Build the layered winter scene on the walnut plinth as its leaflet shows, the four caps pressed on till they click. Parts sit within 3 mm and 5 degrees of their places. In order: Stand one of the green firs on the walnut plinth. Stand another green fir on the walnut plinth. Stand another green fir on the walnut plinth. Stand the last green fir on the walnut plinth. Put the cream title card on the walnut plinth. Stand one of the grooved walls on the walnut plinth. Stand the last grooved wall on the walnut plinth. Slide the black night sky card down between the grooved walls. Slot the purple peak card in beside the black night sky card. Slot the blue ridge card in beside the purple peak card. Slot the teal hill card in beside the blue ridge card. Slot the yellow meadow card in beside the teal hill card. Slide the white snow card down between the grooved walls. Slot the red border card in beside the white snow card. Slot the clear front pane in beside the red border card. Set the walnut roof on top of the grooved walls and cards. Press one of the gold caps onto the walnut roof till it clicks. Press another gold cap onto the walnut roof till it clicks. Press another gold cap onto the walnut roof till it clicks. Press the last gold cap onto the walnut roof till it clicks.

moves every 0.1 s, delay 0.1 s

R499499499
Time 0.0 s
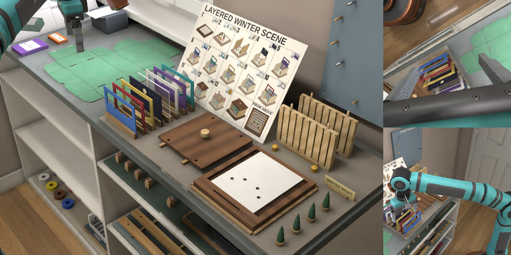C536 R416652565500600500460500592110

B504498500
B514493500
R501499498 B528486500
B541481500
B549477501
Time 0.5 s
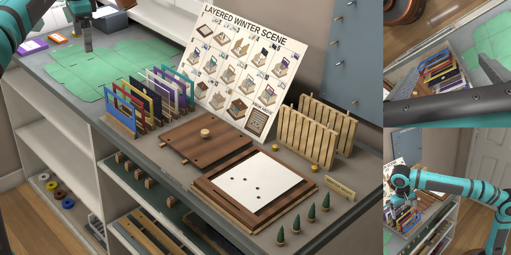C536 R427652565500600500460500592110

B552475501
B552475500
B547477500
B537482500
B524488500
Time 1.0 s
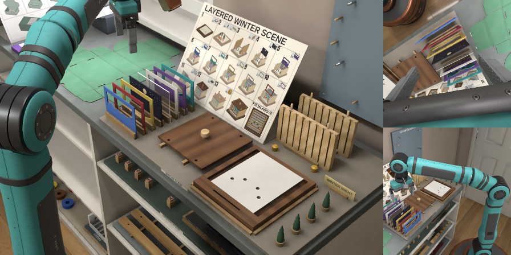C536 R454653564500600500460500592110

B511495500
hold
hold
hold
hold
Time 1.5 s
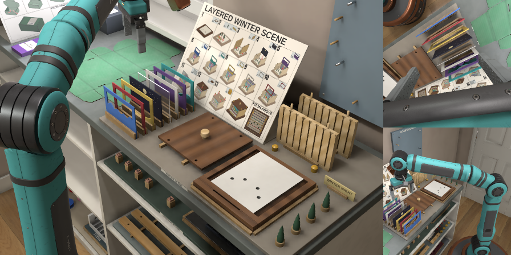C536 R458653564500600500460500591110

hold
hold
R504500494500502500460
R511503489500503500460
R522507480500507500460
R532510472500510500460
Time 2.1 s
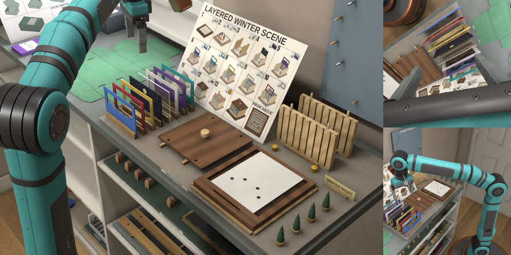C536 R460653562500600500462500592076

R541513465500513500467
R546515460500514499500
R549517458500515499500
R550517457500515499500
R551517457500516499500
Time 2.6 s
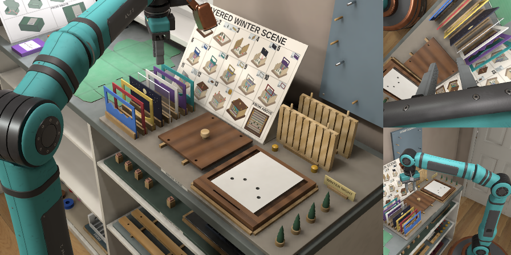C536 R476659549499600500478500598035

R551517457500516499500
R551517457500516499500
R550517457500515499500
R550517456499515499500
R551518457499515499500
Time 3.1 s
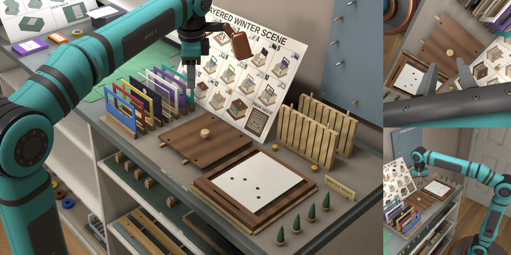C536 R501668529499600501504500600035

R551517457499516499500
R551517457500516499500
R551517457500516499500
R551517457500516499500
R551518457499516499500
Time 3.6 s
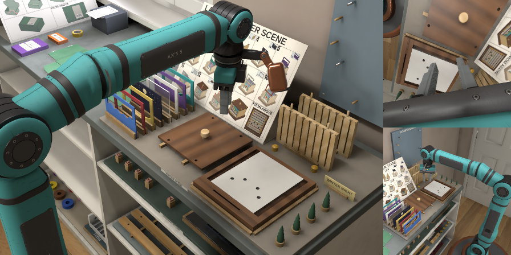C536 R523676511499600501528500596035

R551518457499515499500
R551518457499515499500
R551517457499515499500
R551518458499516499500
R551517458499516499500
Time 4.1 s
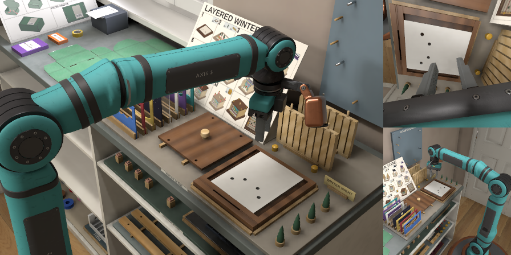C536 R545684493500600500549500587035

R551518458500516499500
R551518457500515500500
R549517458500515500500
R547517461499514499500
R540516467499512499500
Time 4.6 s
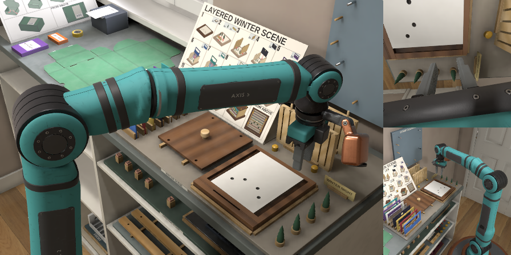C536 R566692475499600501568500573035

R531514474499510499500
R520512483
R510510491499503499500
R504507497
hold
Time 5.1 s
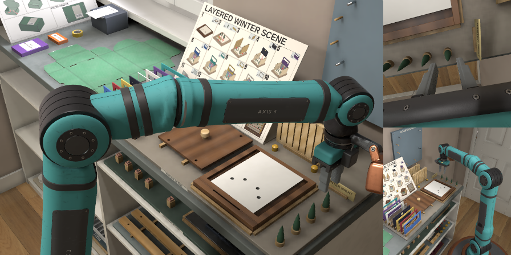C536 R577698466500600500576500565035

R500500500
R499499500
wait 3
R498498500
hold
hold
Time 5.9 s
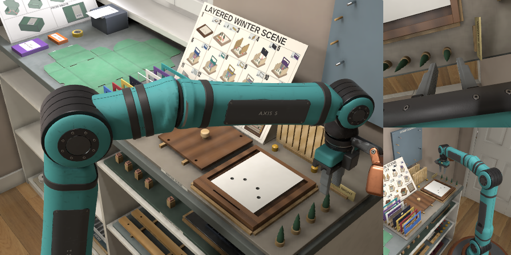C536 R577699466500600500576500565035

R498505501
R498514501
R498526501
R499533500
R499531500
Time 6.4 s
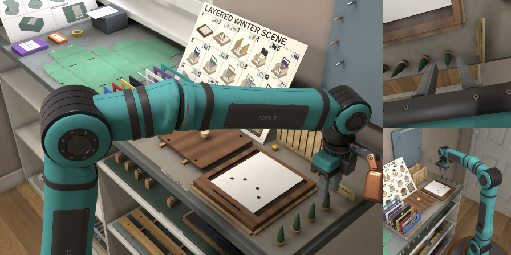C536 R577706466500600500576500565035

R499524500
R499512500
R498505500
hold
hold
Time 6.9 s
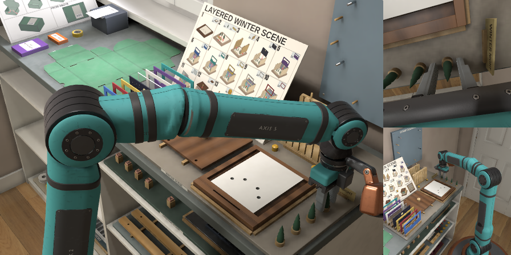C536 R577713466500600500576500565035

hold
R499498500500501500464
hold
hold
hold
R500496500
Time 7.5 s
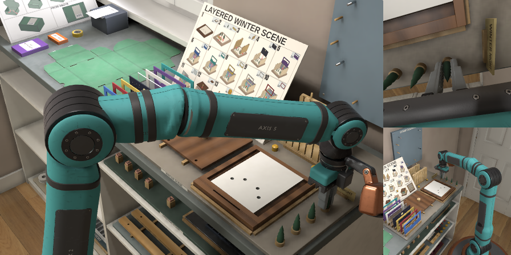C536 R577713466500600500576500565014

R500490500
R497484501
R492481502
R482482507
R469485514
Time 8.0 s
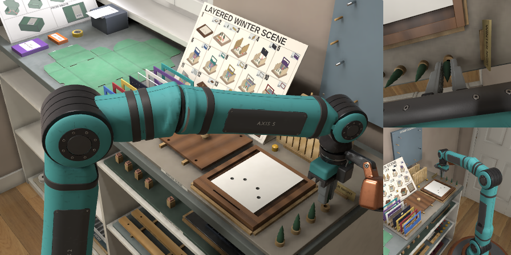C536 R575707467500600500576500565014

R455489521
R444491525
R439493527
R437494528
R438495527
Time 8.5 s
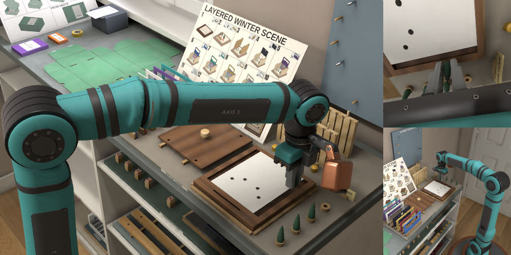C536 R553704477501600499576500565014

R441496526
R448498523
R457500519
R470503513
R483507507
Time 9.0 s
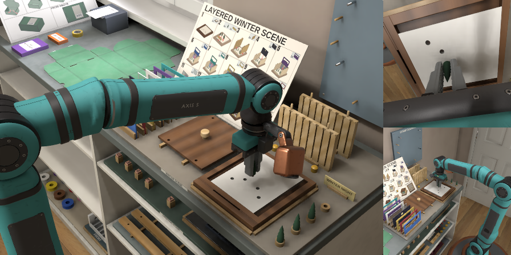C536 R532703487501600499576500565014

R493508503
hold
hold
hold
R499500499
R499502499
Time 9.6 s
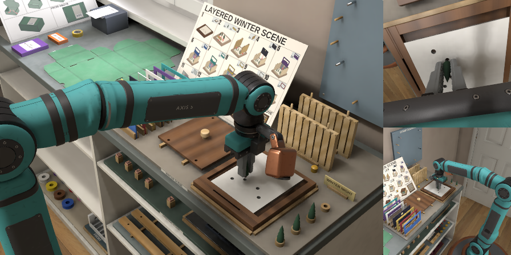C536 R530706488500600500576500565014

R499504499
R499505500
R499506500
R499506500
R500506500
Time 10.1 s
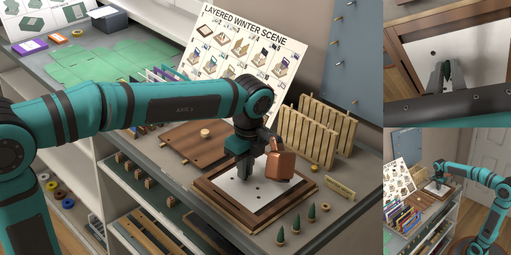C536 R530708488500600500576500565014

R499507499
R499505499
hold
hold
R499500500500500500510
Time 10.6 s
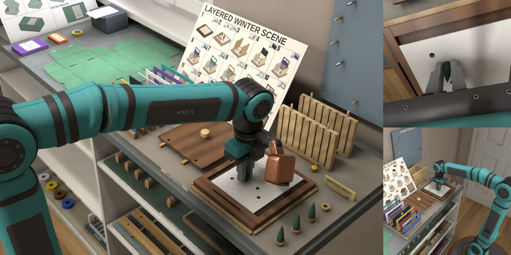C536 R530710488500600500576500565014

hold
hold
hold
R500498499
R500494499
R502489497
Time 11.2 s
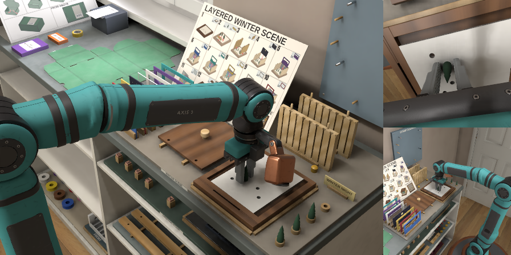C536 R530710488500600500576500565024

R509484491
R520481482500500500512
R533481472
R542482464
R548483459
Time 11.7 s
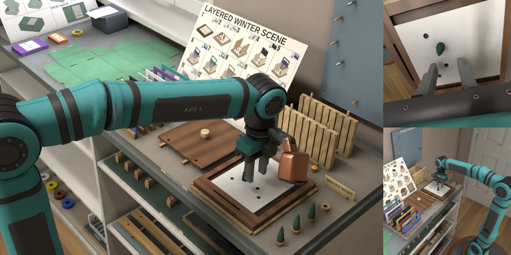C536 R540703480500600500576500565036

R550484457
R550486457
R547487459
R540490464
R532493471
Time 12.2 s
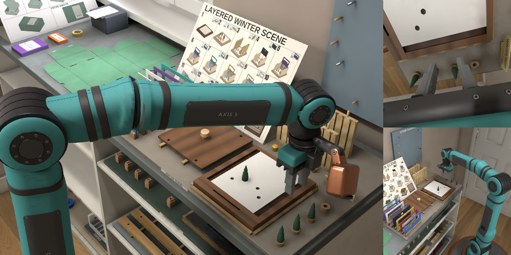C536 R561697462500600500576500565036

R521499481
R511504490
R504505496
hold
hold
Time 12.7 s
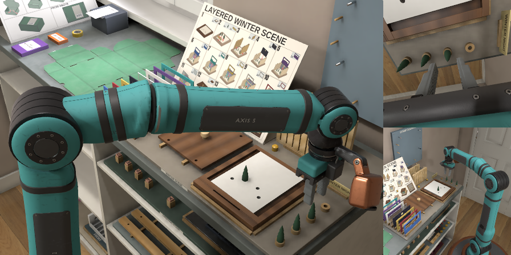C536 R567698457500600500576500565036

hold
R499506501
R499514501
R499527501
R499534500
R499532500
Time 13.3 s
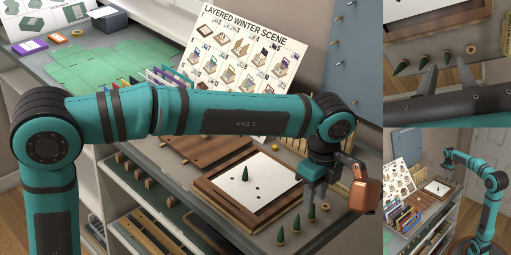C536 R567705457500600500576500565036

R499524500
R499513500
hold
hold
hold
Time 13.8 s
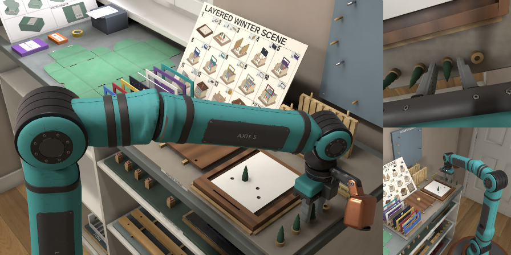C536 R567713457500600500576500565036

R499499500500500500464
hold
hold
hold
hold
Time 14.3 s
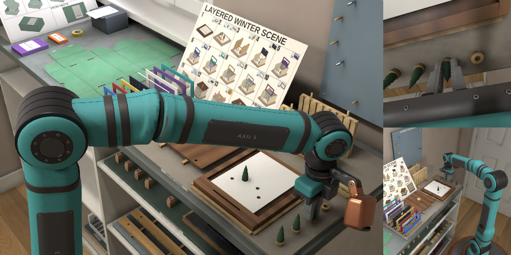C536 R567713457500600500576500565014

hold
R499495500
R499489500
R497484501
R494481503
R486482510
R474484519
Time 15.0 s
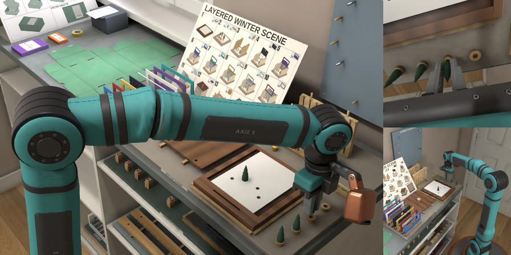C536 R565707458500600500576500565014

R462487528
R453490534
R451493536
R452494535
R458497531
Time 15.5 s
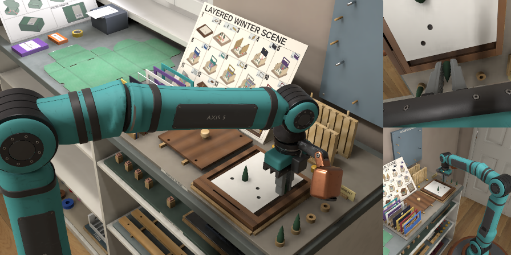C536 R547704472501600499576500565014

R466499525
R476503517
R487507509
R494508503
hold
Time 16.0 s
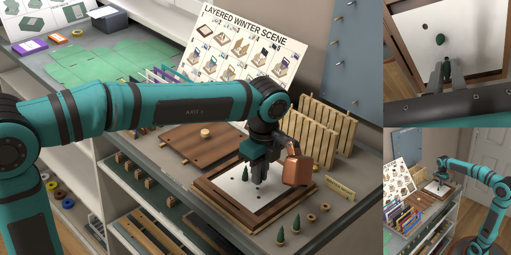C536 R537705479500600500576500565014

hold
hold
hold
R499500500
R499503500
R499505500
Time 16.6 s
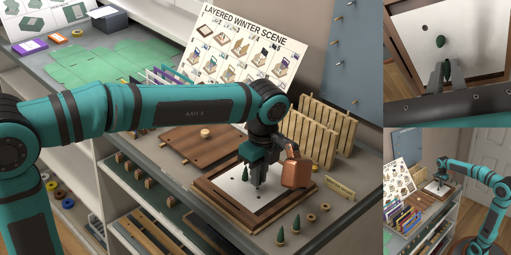C536 R537706479500600500576500565014

R499506500
R499506499
R499506499
R499506499
R499505500
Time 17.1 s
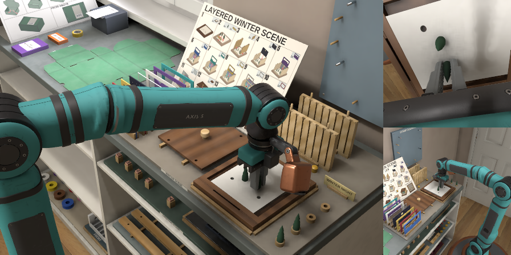C536 R537709479500600500576500565014

hold
hold
hold
R499499500500499500510
hold
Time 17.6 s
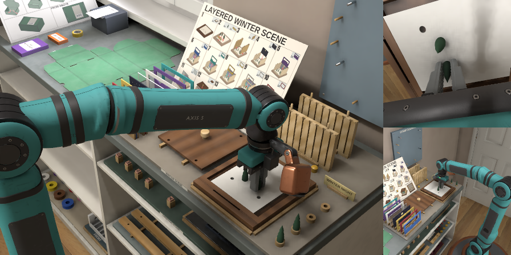C536 R537710479500600500576500565024

hold
hold
R500496499
R500491498
R504485492
R510480482
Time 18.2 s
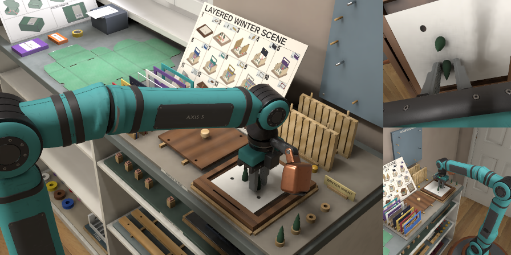C536 R538708479500600500576500565024

R518478468500500500512
R526478455
R530480448
R532481446
R530485450
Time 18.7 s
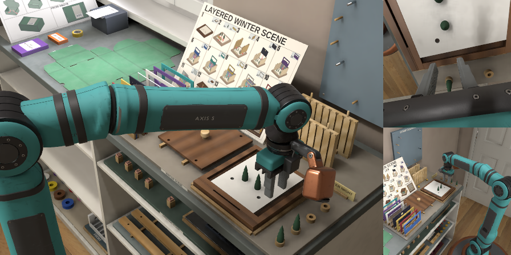C536 R548699461500600500576500565036

R525488457
R518495469
R510501481
R504505491
R501504497
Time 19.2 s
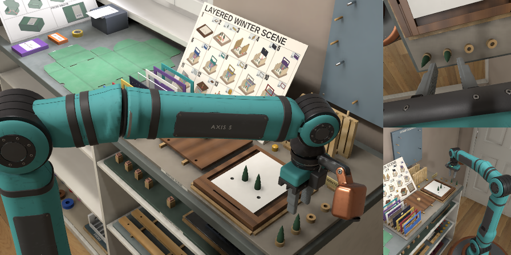C536 R556698448500600500576500565036

hold
hold
hold
R499506500
R499515500
R499527500
